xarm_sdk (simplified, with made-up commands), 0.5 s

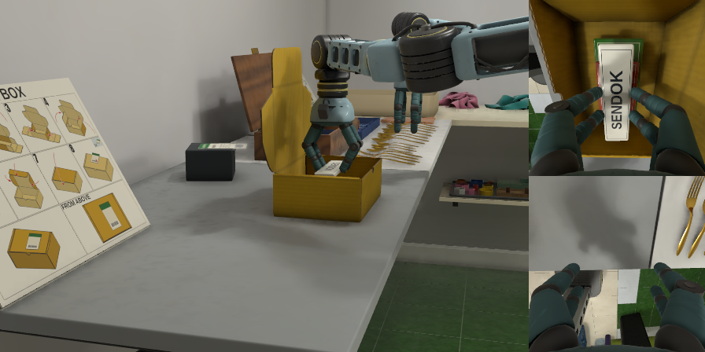R 442 -325 932, 1 -7 -100, 4 -100 7, 98, tips 19 -57 131, 19 57 131, -19 57 131, -19 -57 131. L 550 -4 884, -1 1 -100, 100 0 -1, 34, tips 19 25 130, 19 -26 131, -19 -25 131, -19 25 131. Base. Camera 238 1390 1139, 30 -93 -19, -95 -31 -1
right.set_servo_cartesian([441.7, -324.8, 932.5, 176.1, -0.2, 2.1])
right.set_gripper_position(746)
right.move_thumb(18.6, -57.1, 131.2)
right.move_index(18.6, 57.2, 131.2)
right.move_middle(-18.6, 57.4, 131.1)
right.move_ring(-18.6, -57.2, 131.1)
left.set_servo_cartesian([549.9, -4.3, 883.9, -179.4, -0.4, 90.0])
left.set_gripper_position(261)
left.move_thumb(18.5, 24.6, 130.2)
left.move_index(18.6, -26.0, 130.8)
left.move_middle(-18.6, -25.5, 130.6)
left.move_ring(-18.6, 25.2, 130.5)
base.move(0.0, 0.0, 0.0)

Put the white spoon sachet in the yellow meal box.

right.set_servo_cartesian([441.5, -323.9, 932.7, 176.0, -0.1, 2.1])
right.move_thumb(18.6, -57.5, 131.1)
right.move_index(18.6, 56.9, 131.3)
right.move_middle(-18.6, 56.9, 131.4)
right.move_ring(-18.6, -57.8, 131.3)
left.set_servo_cartesian([551.2, -4.1, 857.1, -180.0, -0.1, 90.0])
left.set_gripper_position(298)
left.move_thumb(18.5, 28.0, 130.3)
left.move_index(18.6, -29.3, 130.9)
left.move_middle(-18.6, -28.9, 130.6)
left.move_ring(-18.6, 28.5, 130.6)
base.move(0.1, 0.1, 0.0)
